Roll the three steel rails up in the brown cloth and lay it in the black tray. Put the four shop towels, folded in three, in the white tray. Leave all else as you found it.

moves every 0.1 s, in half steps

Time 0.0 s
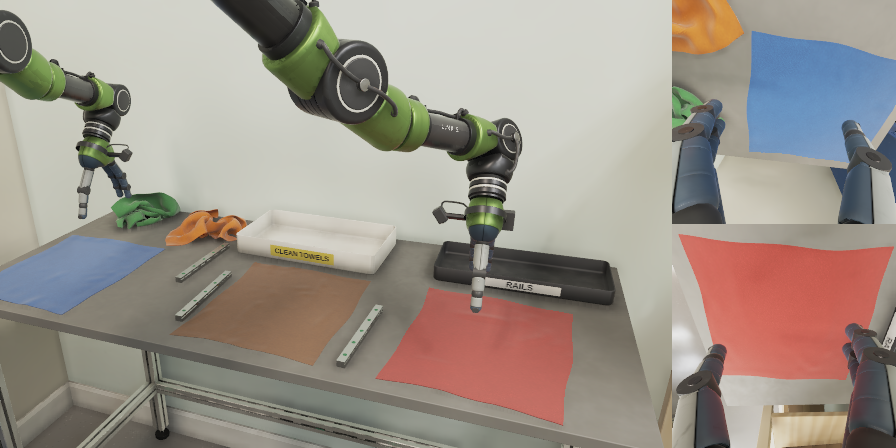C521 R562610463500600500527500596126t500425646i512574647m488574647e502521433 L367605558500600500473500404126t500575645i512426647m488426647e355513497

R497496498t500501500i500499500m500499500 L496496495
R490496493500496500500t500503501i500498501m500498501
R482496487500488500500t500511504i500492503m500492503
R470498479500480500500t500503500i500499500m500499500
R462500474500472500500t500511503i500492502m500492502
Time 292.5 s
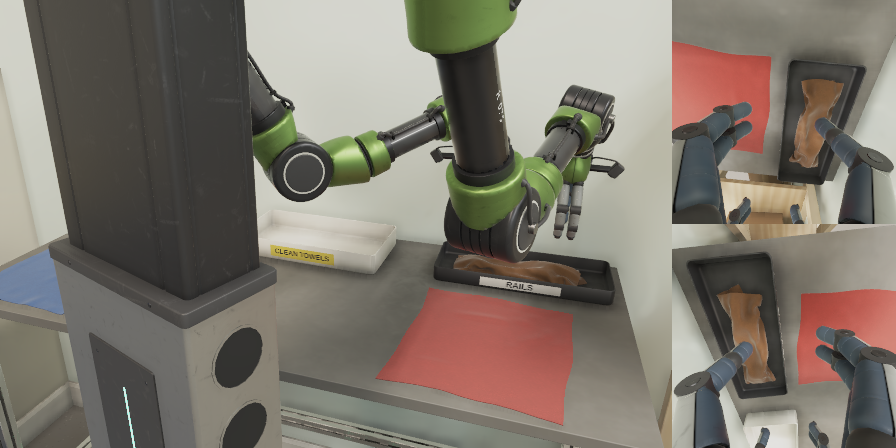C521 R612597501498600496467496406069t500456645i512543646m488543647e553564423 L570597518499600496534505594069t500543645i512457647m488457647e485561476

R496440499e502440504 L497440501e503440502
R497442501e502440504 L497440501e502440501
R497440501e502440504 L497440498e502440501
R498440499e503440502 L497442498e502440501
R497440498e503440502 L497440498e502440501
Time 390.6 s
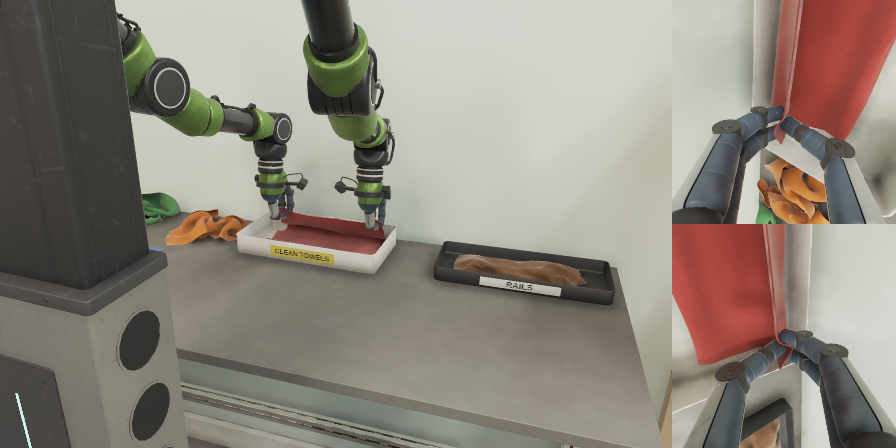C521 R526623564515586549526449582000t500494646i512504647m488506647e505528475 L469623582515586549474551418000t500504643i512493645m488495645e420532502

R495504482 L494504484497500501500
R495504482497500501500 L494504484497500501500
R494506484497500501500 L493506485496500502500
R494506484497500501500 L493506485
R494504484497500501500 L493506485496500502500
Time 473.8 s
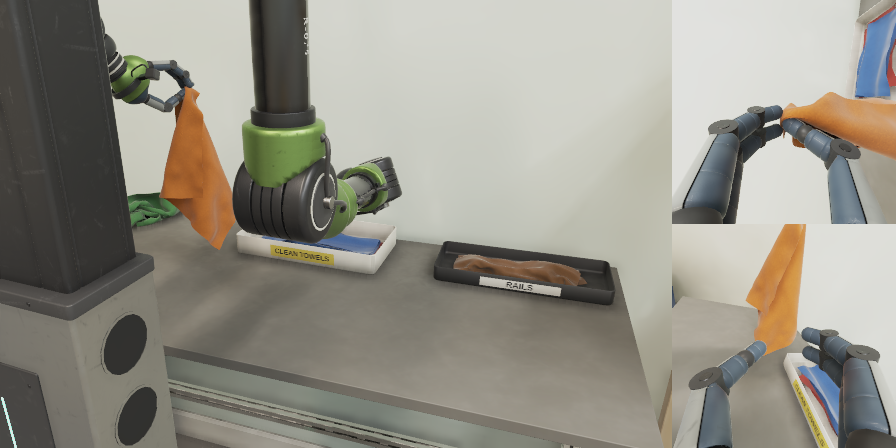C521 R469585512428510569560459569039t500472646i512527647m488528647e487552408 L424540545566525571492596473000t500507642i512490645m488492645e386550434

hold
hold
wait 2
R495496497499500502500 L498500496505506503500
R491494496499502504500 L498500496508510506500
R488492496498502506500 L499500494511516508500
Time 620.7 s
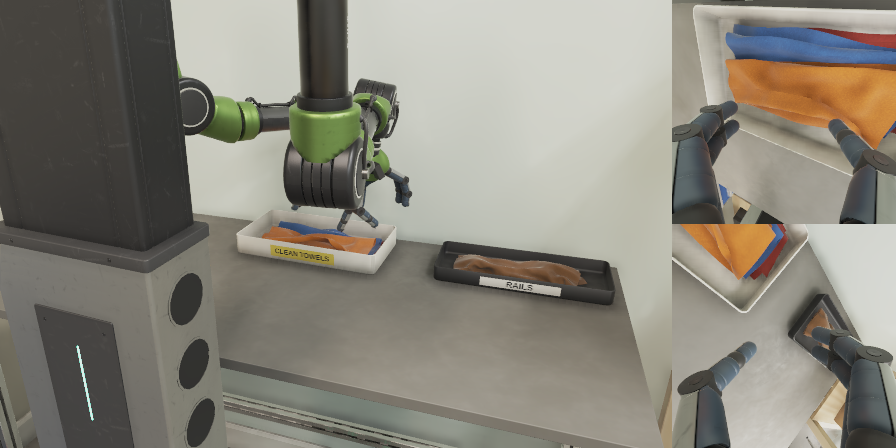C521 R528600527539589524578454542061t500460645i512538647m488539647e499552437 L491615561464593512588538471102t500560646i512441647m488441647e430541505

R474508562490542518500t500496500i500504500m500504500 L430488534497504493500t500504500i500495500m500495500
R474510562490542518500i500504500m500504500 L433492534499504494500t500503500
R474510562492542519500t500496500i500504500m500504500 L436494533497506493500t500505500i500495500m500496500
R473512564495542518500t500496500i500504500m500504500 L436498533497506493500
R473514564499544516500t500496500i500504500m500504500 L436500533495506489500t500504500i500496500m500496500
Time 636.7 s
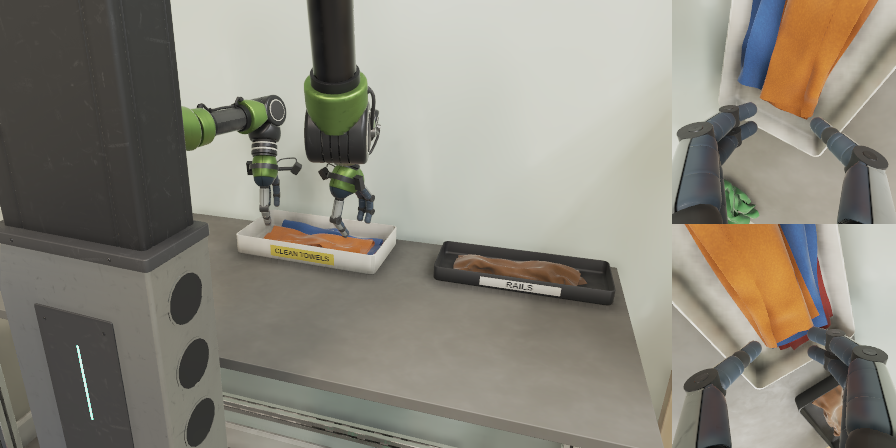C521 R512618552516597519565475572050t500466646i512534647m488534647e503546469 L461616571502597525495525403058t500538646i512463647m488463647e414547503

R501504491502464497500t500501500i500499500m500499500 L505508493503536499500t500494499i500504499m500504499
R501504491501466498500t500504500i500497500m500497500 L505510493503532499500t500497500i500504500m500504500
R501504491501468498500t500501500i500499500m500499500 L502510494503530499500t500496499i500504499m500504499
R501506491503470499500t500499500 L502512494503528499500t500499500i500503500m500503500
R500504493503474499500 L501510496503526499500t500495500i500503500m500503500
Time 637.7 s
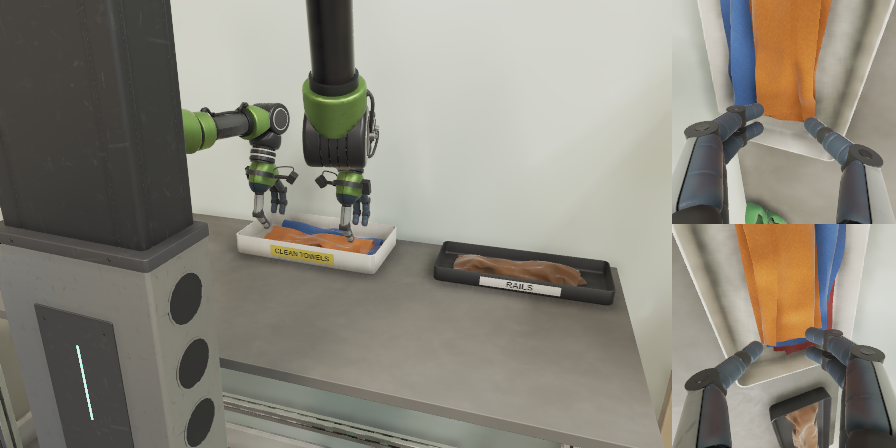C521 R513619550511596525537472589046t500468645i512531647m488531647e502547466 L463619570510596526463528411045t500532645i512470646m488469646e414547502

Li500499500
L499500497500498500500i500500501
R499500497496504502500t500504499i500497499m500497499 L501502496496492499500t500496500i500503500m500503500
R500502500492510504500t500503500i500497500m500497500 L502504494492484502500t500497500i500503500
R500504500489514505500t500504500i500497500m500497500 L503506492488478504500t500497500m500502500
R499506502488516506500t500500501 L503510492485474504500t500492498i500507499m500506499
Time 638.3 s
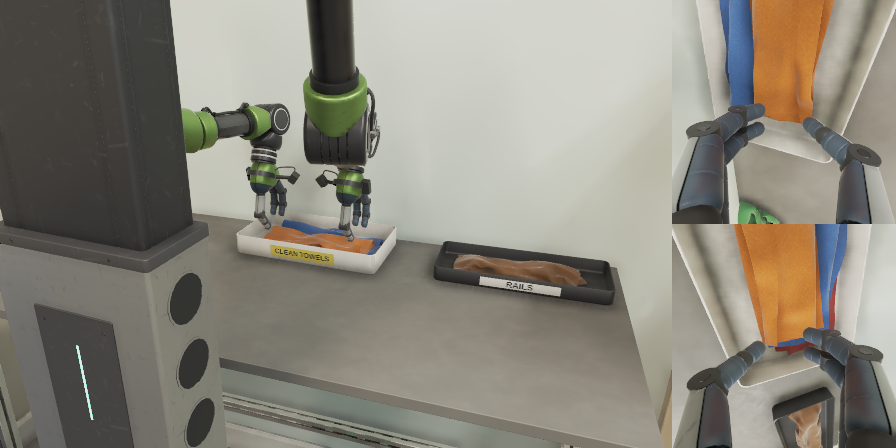C521 R513620550510597522540476588040t500471645i512529646m488528646e503546469 L463620570508597523469524408041t500529645i512472647m488471646e415547503

R497508501487516508500t500504500i500497500m500497500 L503510492483472503500t500499500i500501500m500500501
R497508501487516508500t500501500i500499500m500499500 L501512491483472503500t500496499i500504499m500504499
R498508499487516508500t500508498i500495499m500495499 L500512493483474503500t500500501i500501500m500500501
R498508499488514506500t500501500i500500501m500499500 L500512493485476504500t500501501i500500501
R498510496488514506500t500505499i500497500m500497500 L500512493486478503500t500497500i500503500m500503500
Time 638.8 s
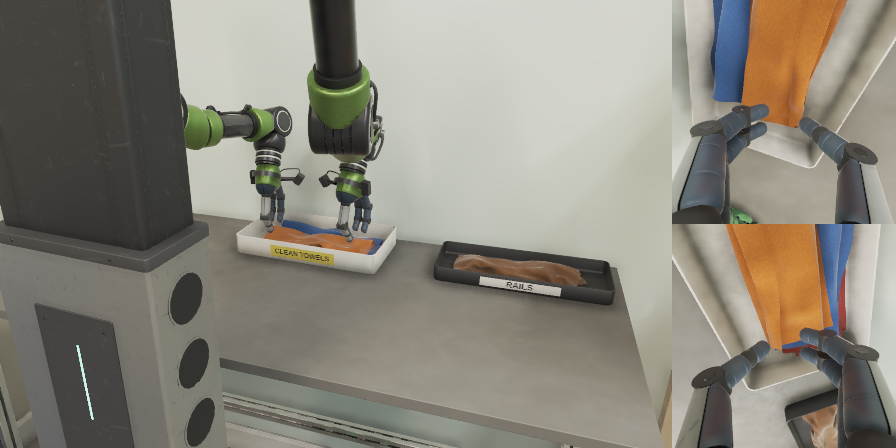C521 R513622550507599513550485585031t500477645i512525646m488525646e504543475 L463623568503599513485513402034t500526645i512475646m488474647e417544508

R498510499491512506500t500498501i500499501m500500501 L501512496486480503500t500499500i500501500m500501500
R497512498491512506500t500500501i500498500m500499501 L499514494486480500500t500494499i500505499m500505499
R498512499491510506500t500501500i500498500m500499500 L498514496486482500500t500500501i500501500m500501500
R497512498491510506500t500500501i500499500 L498516496487482501500t500495499i500504499m500504499
R498512496491510506500t500499500 L498514496487484501500t500502501i500499501m500500501
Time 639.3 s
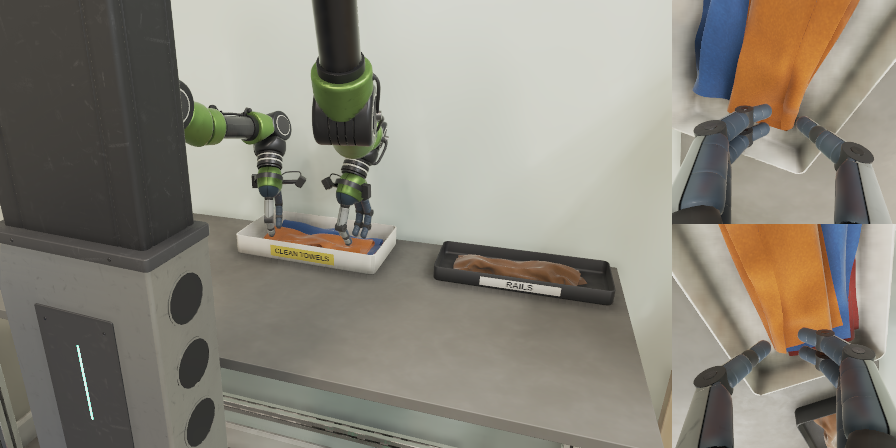C521 R512624550504600506557493582029t500477645i512523647m488524647e506541480 L463626567500600504498504400027t500522645i512479646m488477646e419542513

Rt500499500 L501510496492488502500
L498506496496492499500
R499500497499502502500 L499500497i500499500
hold
hold
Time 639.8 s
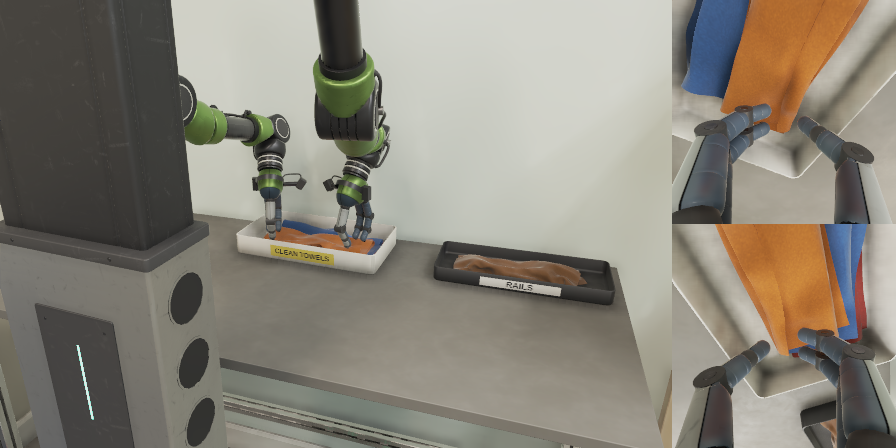C521 R512625550502600503560496580030t500476645i512523647m488523646e507539482 L463627567500600500504500400029t500524646i512478647m488477647e420541515

hold
Ri500499500m500499500
R501504498499500502500
R501508498495500504500
R502512497492500504500t500501500
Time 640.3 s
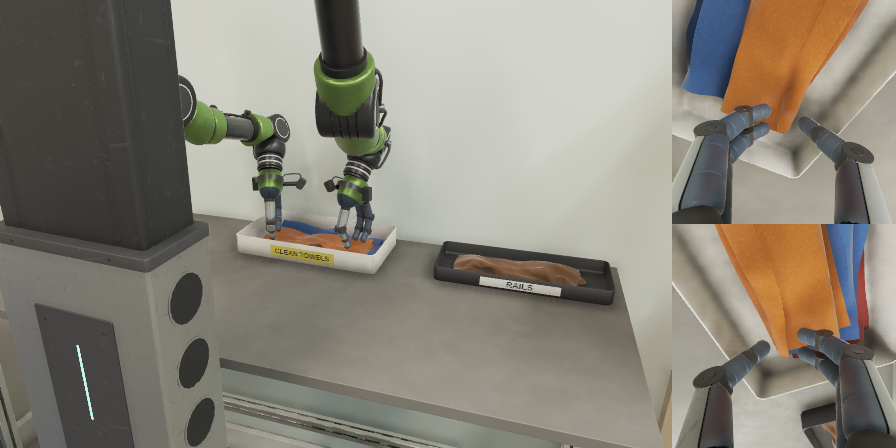C521 R512626550501600502560498580029t500476645i512522647m488523646e507539483 L463627567500600500504500400030t500524646i512477647m488477647e420541515

R501514498490500508500
R501514498490500508500
R501514496489502509500
R501512496
R501510496494500505500i500499500m500499500
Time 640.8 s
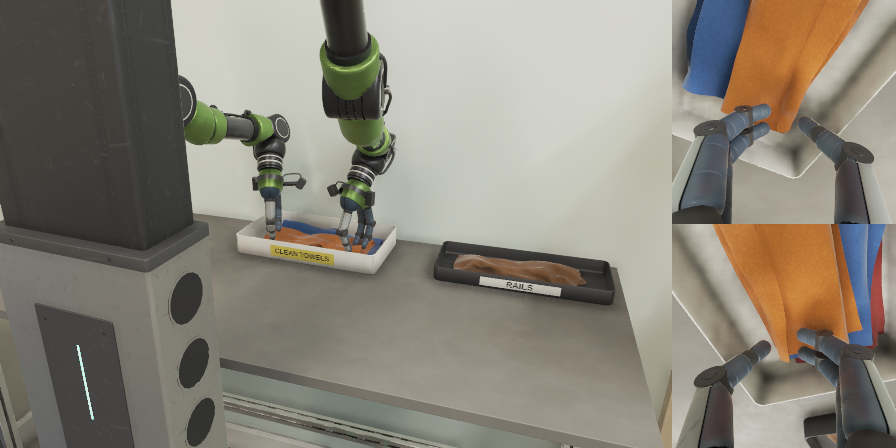C521 R512629550496600495561506579028t500477645i512522647m488522646e510532492 L463627567500600500504500400030t500524646i512477647m488477647e420541515

R499510497495500504500
R498506496m500501500
R496504495t500505499i500497499m500497499
R496500492499500502500t500505500i500496500m500496500
R496498492i500496500
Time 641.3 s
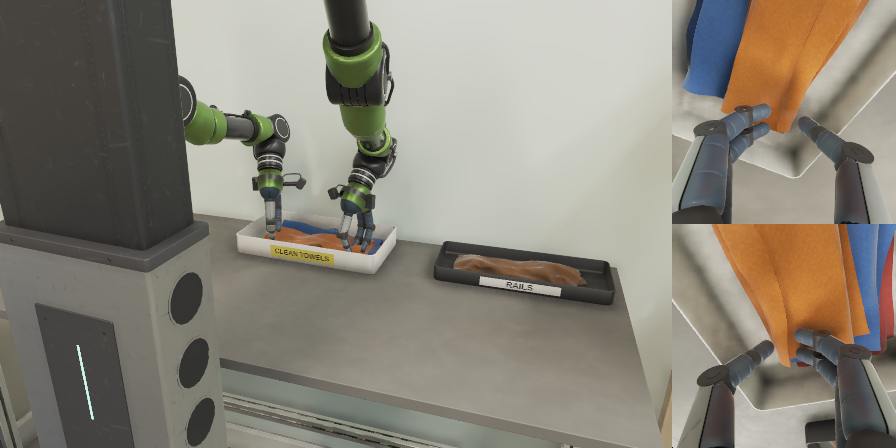C521 R512631549494600493560509579021t500481645i512519646m488519646e511528497 L463627567500600500504500400030t500524646i512477647m488477647e420541515

R494498491t500504501i500496501m500497501
R495498489t500501500i500499500m500499500
R494498491t500504499i500497499m500497499
R495496489t500503500i500496500m500495500
R494496491t500504499i500497499m500498499
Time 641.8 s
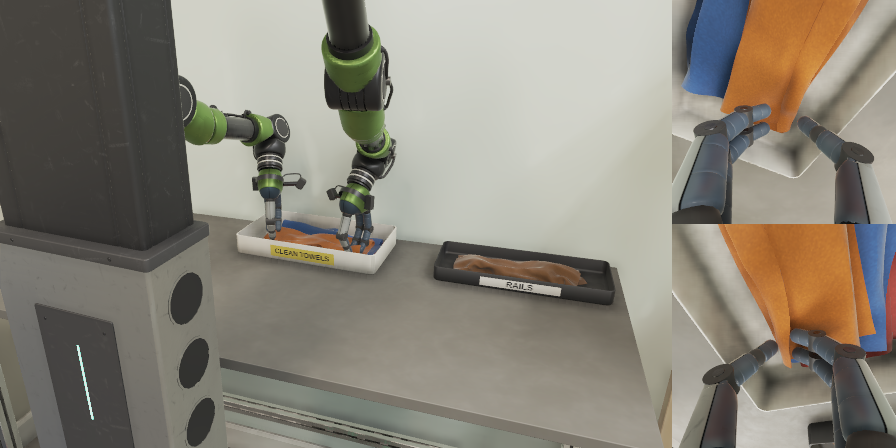C521 R511631548494600493560509579012t500485645i512515646m488515646e511529495 L463627567500600500504500400030t500524646i512477647m488477647e420541515

R496496492t500500501i500500501m500500501
R496496492t500503500i500496500m500496500
R496496492501500498500m500497501
R496496492t500505500i500495500m500495500
Rt500504500i500495500m500495500
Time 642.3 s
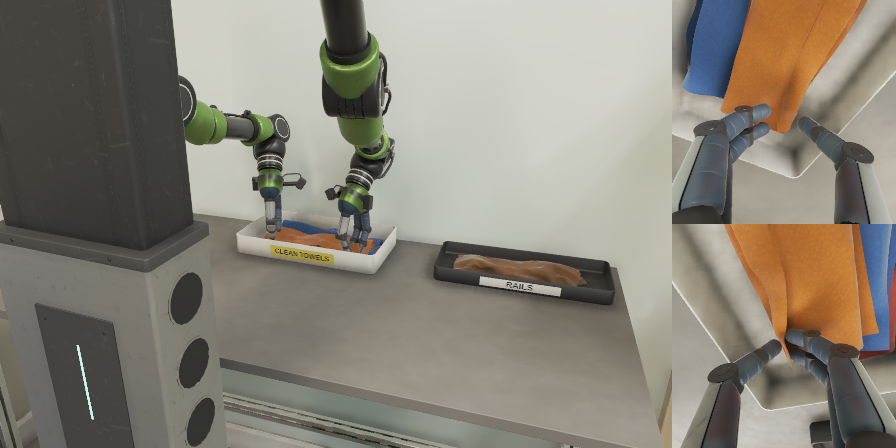C521 R511631547495600493560509579004t500490645i512510647m488511647e510532492 L463627567500600500504500400030t500524646i512477647m488477647e420541515

R497496493t500504500i500495500m500495500
Rt500505500i500495500m500495500
Rt500505500i500495500m500495500
Rt500505500i500494500m500494500
Rt500506499i500493499m500494499
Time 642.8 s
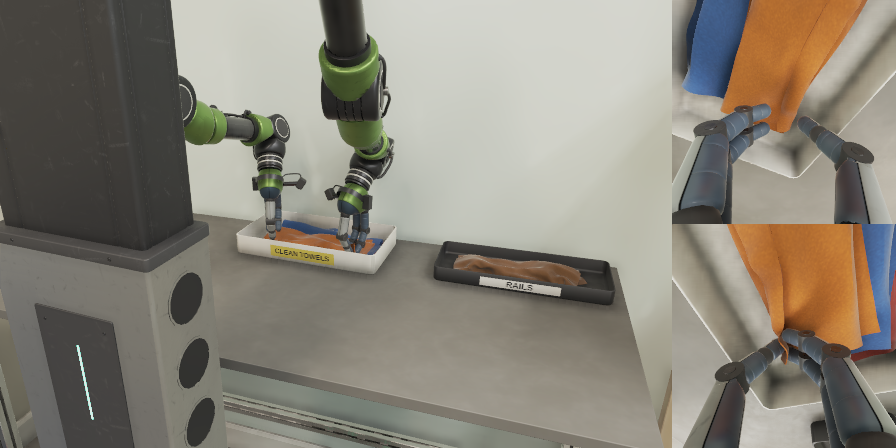C521 R511631547495600493560509579000t500493647i512507648m488506648e509533491 L463627567500600500504500400030t500524646i512477647m488477647e420541515

Rt500505498i500495498m500496498
Rt500512494i500489495m500491496
Rt500518491i500485493m500487494
Rt500519490i500484492m500486493
hold
hold
hold
hold
R498496496
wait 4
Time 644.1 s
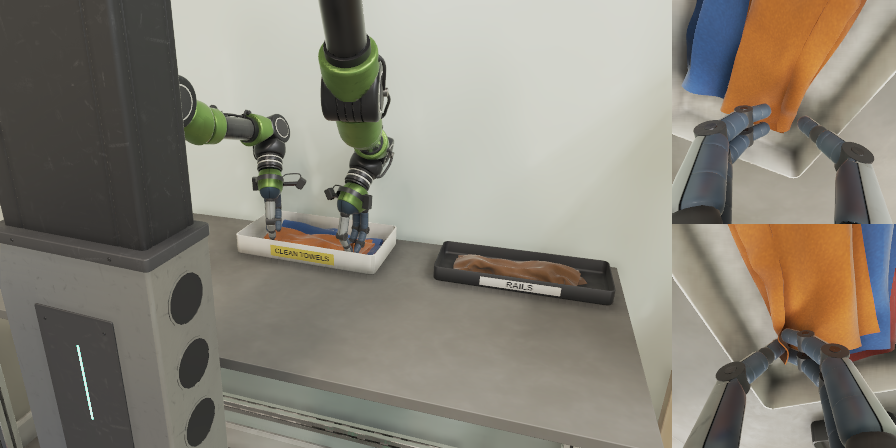C521 R510631547495600493560509579000t500494646i512506648m488504647e509533491 L463627567500600500504500400030t500524646i512477647m488477647e420541515

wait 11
R498492496506498495500
R498484496514496490500
R495476494520494485500
R493470493525494481500
R491466489529492479500
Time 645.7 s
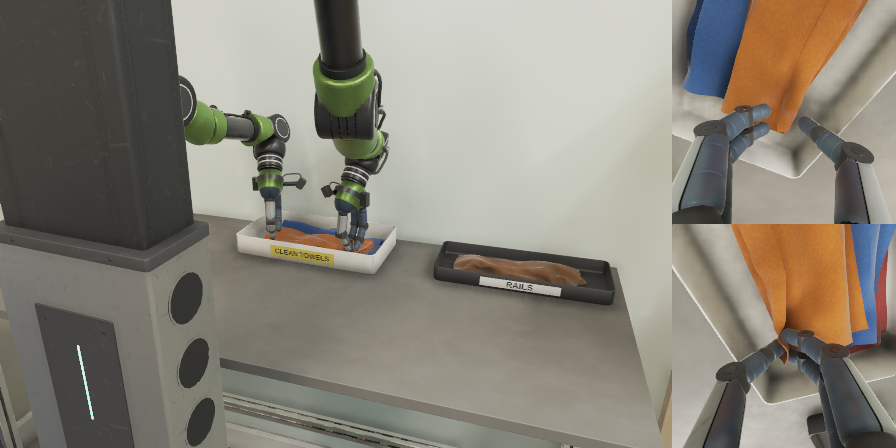C521 R510628547501600502559498581000t500494646i512506648m488504647e506540480 L463627567500600500504500400030t500524646i512477647m488477647e420541515

R490464486533490477500
R487464484536490476500
R486466481536490476500
R486470481535492478500
R486474481534492480500m500487494
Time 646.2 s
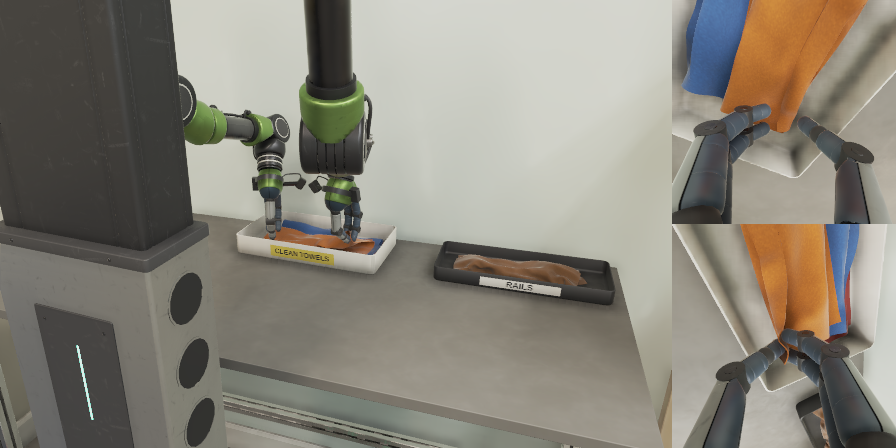C521 R508622545515596524551471581000t500494646i512506648m488504647e501549460 L463627567500600500504500400030t500524646i512477647m488477647e420541515

R489480485531494480500
R490484486527494482500
hold
R495494494
R498496496504498498500
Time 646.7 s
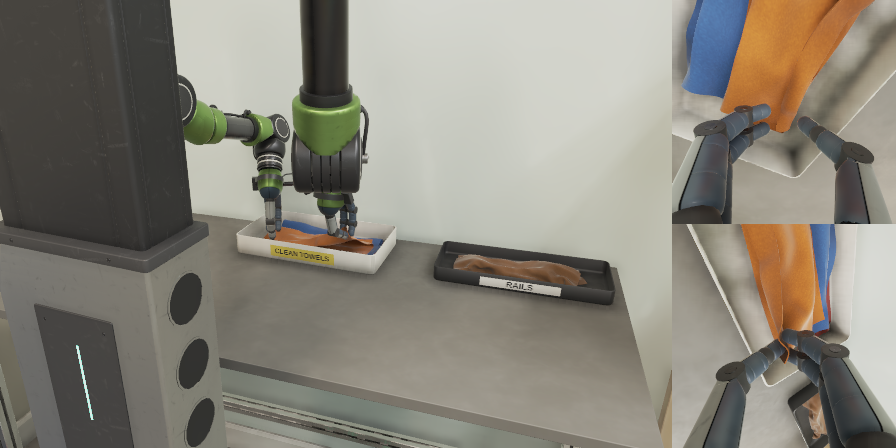C521 R507619543524589539545454577000t500494646i512506648m488504647e499551448 L463627567500600500504500400030t500524646i512477647m488477647e420541515

hold
hold
hold
hold
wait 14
R498500499503500499500 L497504498497500501500
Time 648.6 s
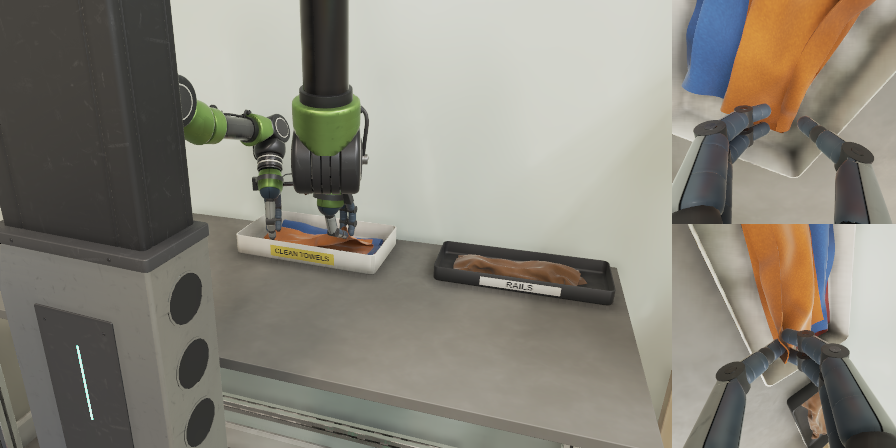C521 R507618543523589540544453577000t500494646i512506648m488504647e499551448 L463627567500600500504500400030t500524646i512477647m488477647e420541515

L495508497494498501500
L495512497493498500500
R498498499503500499500 L495514497490496500500
L495514497490496500500
R498496499504500498500 L497514498490496500500
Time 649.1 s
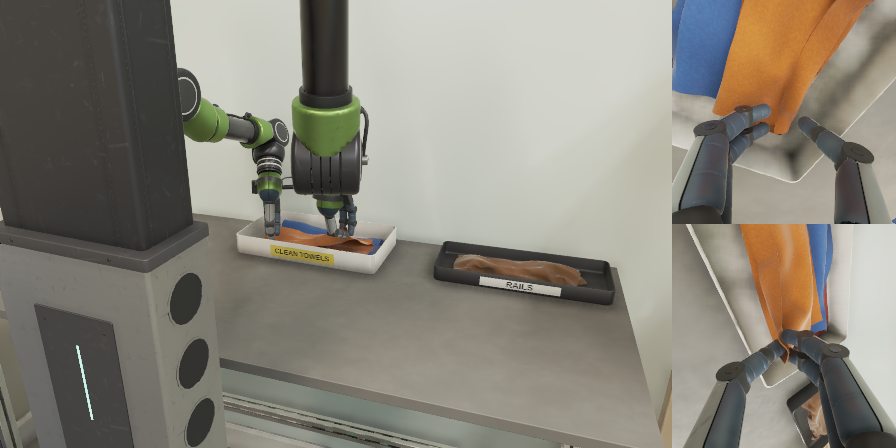C521 R507618543524588542544452576000t500494646i512506648m488504647e499551447 L463630567500600495506495400030t500524646i512477647m488477647e421538519

L498514496
R498496499 L499512497493498500500
R498494499503500499500 L498512496
R498492499503500499500 L498512499496500499500
R497490498502502497500 L498510496496500499500
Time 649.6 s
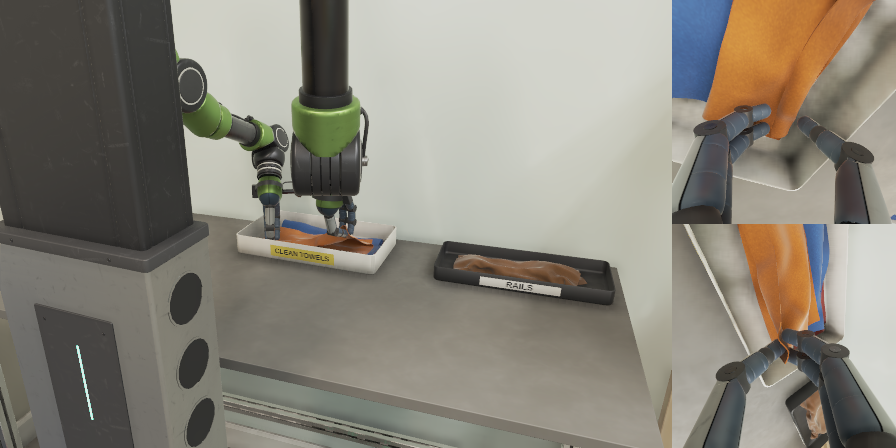C521 R507618543525587543544450575000t500494646i512506648m488504647e499552446 L462633566500600491507491401030t500524646i512477647m488477647e424535524

R496488499502502494500
R496486499501504491500
R494484501501504491500 Lm500500499
R494484501501504491500
R493484500502504494500
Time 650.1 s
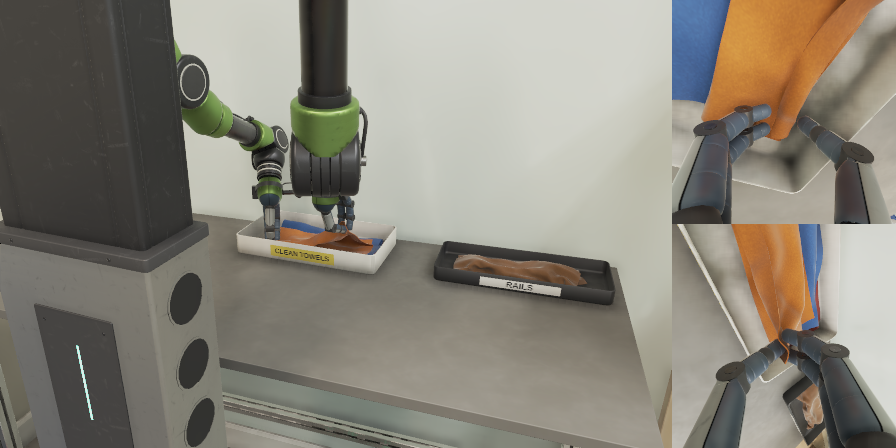C521 R506615543530585543543447573000t500494646i512506648m488504647e498552446 L462633567501599490507490401029t500524646i512478646m488477646e424533526

R493484500502504494500
R494484498500504493500
R494482501500504493500
R494482501500504493500
R493482503502504494500 Li500499501m500500501
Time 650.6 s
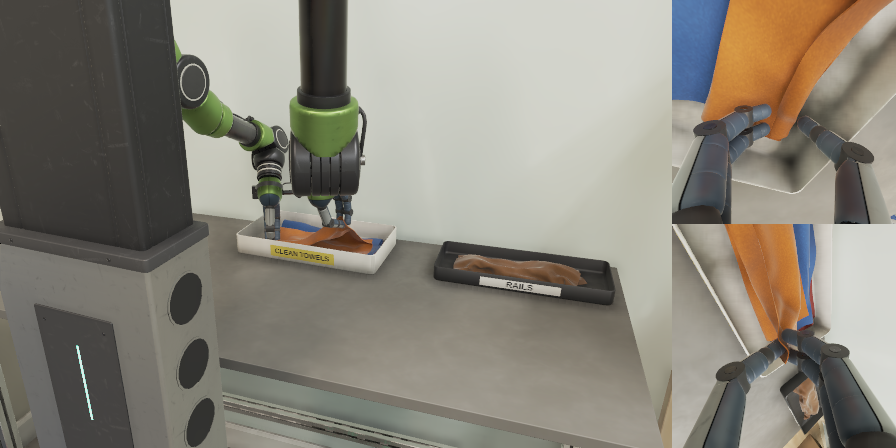C521 R505612544535583543542445572000t500494646i512506648m488504647e498552446 L463633567501599490507490401029t500524646i512478646m488477646e424533526

R493484500503504492500
R493484500503504492500
R493486500501504491500 L498500496
R492486502501502491500
R492484502503504492500
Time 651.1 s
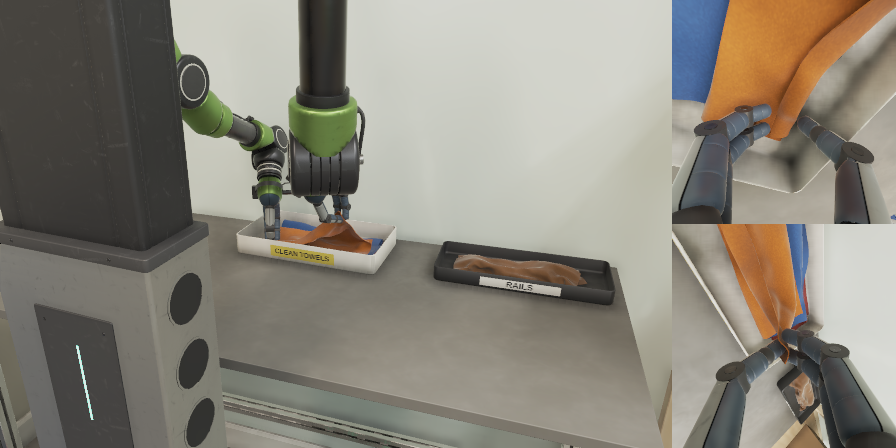C521 R504609544540581543541442570000t500494646i512506648m488504647e497552447 L462633567501599490507490401029t500524646i512478647m488478647e424533526

R492484502503504492500
R492484502502504494500
R492486502502504494500 Li500498501
R494488501
hold
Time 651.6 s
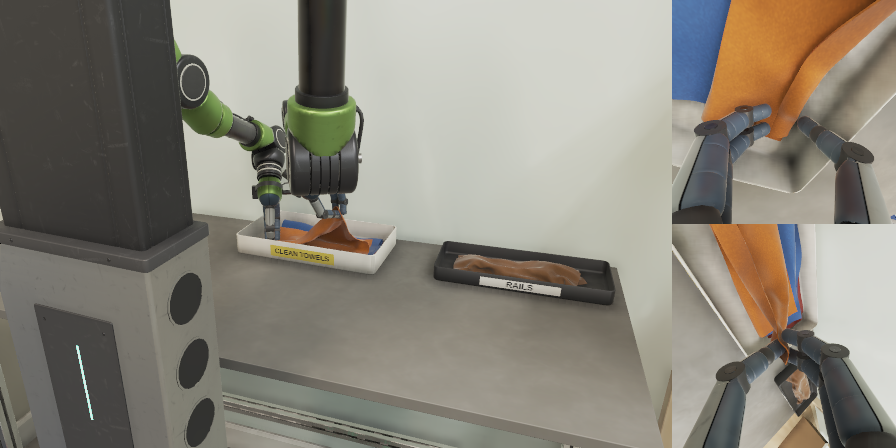C521 R502607545544579543541440569000t500494646i512506648m488504647e497551447 L462633567501599490507490401029t500524646i512478647m488478647e424533526

R498496499501500498500
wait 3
Lm500500499
hold
R501502498
Li500497501
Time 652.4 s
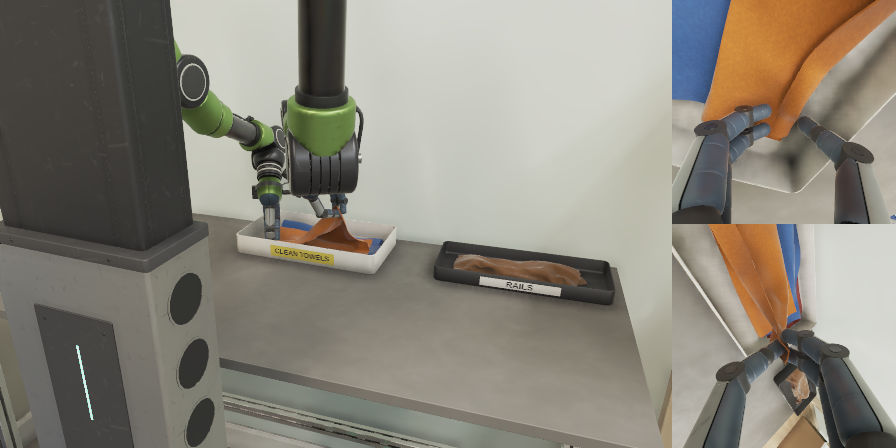C521 R502607545545578543540439568000t500494646i512506648m488504647e497551447 L462633567501599490507490401029t500524646i512478647m488478646e424533526

Lm500500501
hold
hold
hold
hold
hold
hold
hold
Lm500499500
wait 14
Lm500500499
hold
hold
Lm500500501
Lm500500501
hold
hold
hold
hold
hold
hold
hold
Li500497501
hold
hold
hold
hold
hold
hold
hold
R498498499
R497494498 Li500496500
R495490497503498499500
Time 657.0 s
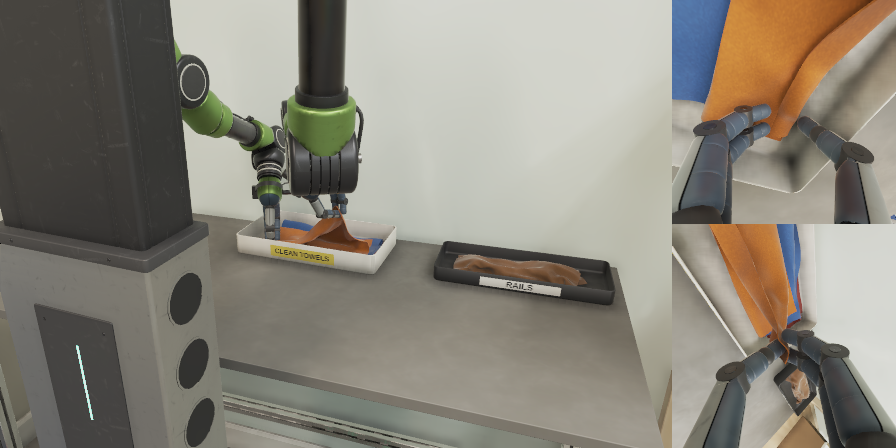C521 R502606545545578543540439568000t500494646i512506648m488504647e496551447 L462633567501599490507490401029t500524646i512477646m488478647e424533526

R493486495504498498500
R492486494506498499500 Li500497501
R493484495507498497500
R493484495
R493484495506500499500
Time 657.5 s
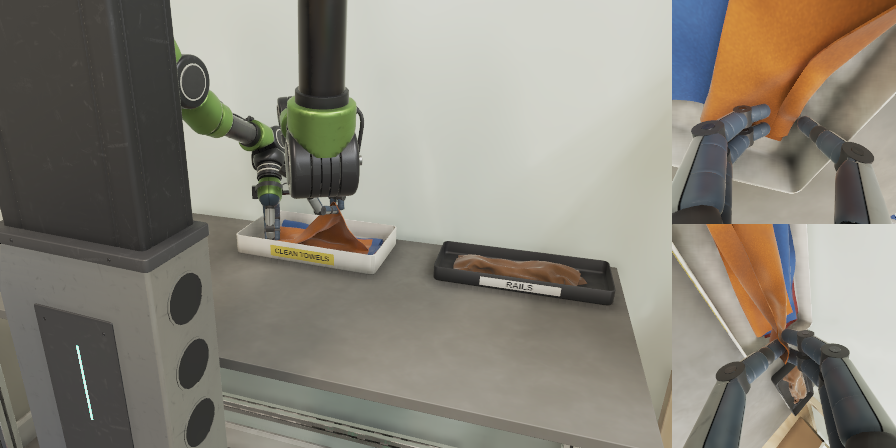C521 R501604544545576547539436567000t500494646i512506648m488504647e497552445 L462633567501599490507490401030t500524646i512477646m488478647e424533526

R493484495506500499500 Li500498502
R493484495506498499500
R492486494507498497500
R492486494
R491486496506498499500 Lm500499500
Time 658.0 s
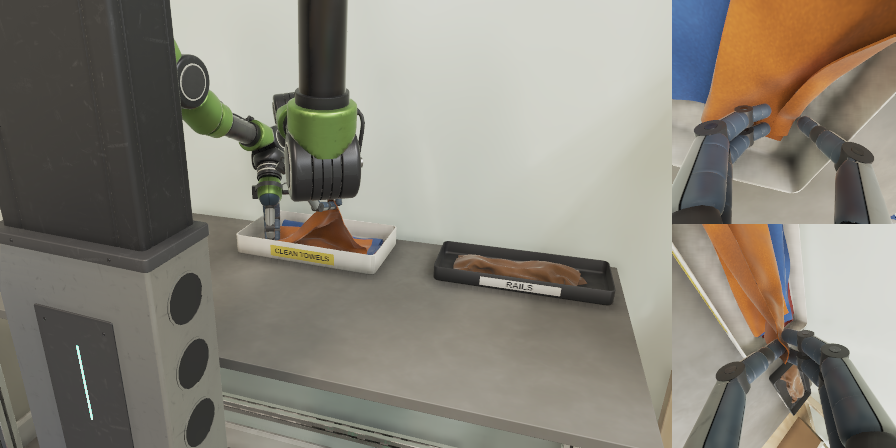C521 R500601544545574550538434565000t500494646i512506648m488504647e497552443 L462633567501599490507490401029t500524646i512477647m488478647e424533526

R492486497506498499500
R492486497507498497500
R491486496507498497500
R490486498507498497500
R490486498507498497500
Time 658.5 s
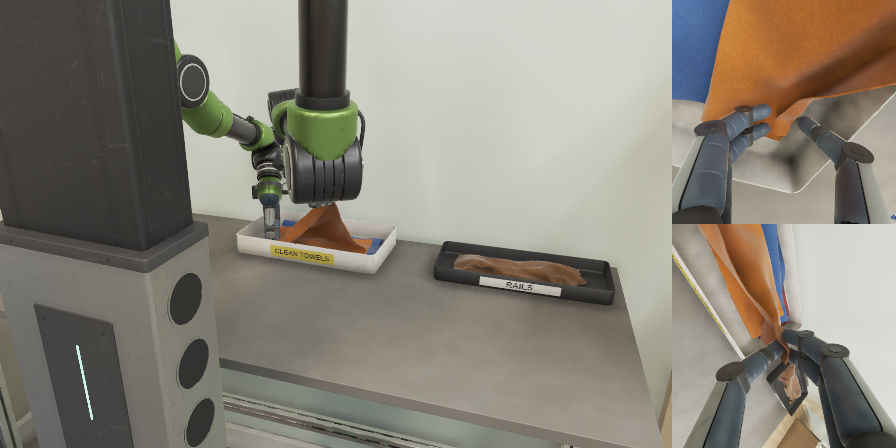C521 R498598544546571553536431563000t500494646i512506648m488504647e497552441 L462633567501599490507490401029t500524646i512478647m488477647e424533526

R490486498507500497500
R490486498507500497500
R490486498507498497500 Li500497501
R490486498507498497500
R491486496507498497500
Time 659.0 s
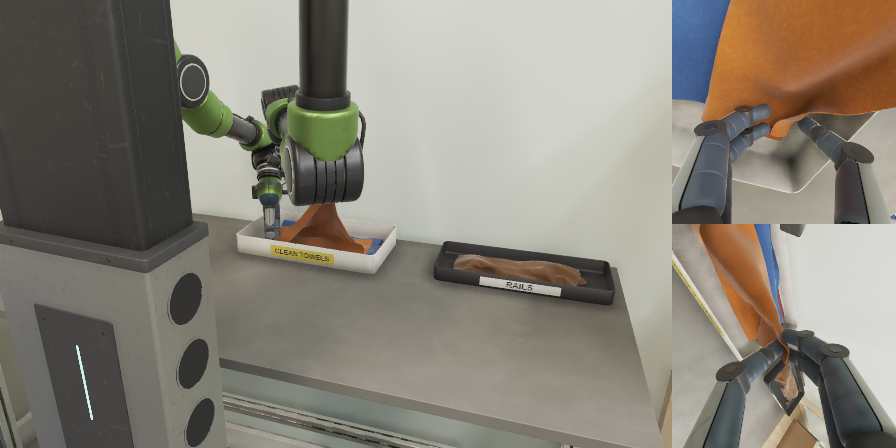C521 R496596544546568557534427560000t500494646i512506648m488504647e497552439 L462633567501599490507490401029t500524646i512477647m488477647e424533526

R491486496506498499500
hold
R497494498503500499500
hold
hold
hold
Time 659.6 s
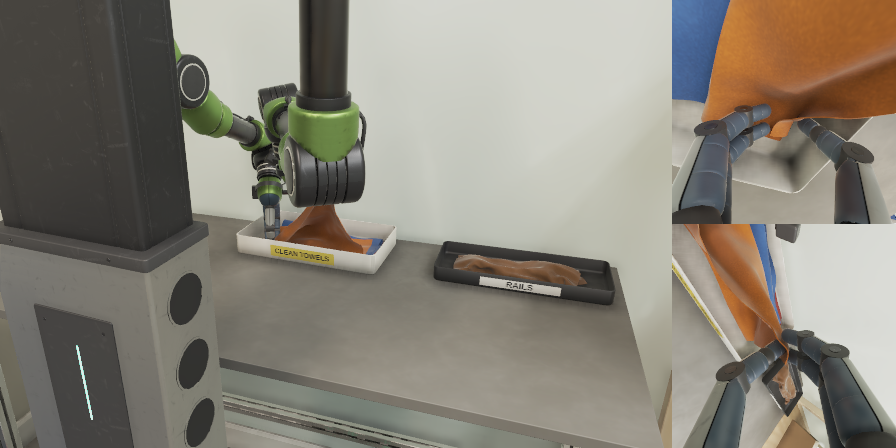C521 R495594543546567558533426558000t500494646i512506648m488504647e497552438 L462633567501599490507490401029t500524646i512477646m488477647e424533526

Li500497500
Lm500501500
Lm500501500
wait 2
Li500498501m500499500
hold
L499500497500502500500
R498498499 L502498497497508501500i500498502
R498496499 L504498498497512501500t500499500i500500501m500501500
L507498497494516501500
R498496499 L506498495494516501500
